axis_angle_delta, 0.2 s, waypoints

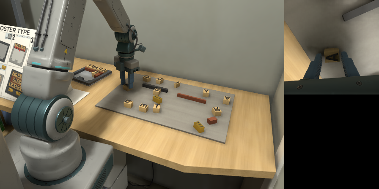R 522 -45 37, 0 0 -100, -47 -88 0, 39. Base. Camera -306 -354 503, 83 24 -51, 28 -96 2

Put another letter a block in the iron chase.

position: 0.0 0.0 0.0
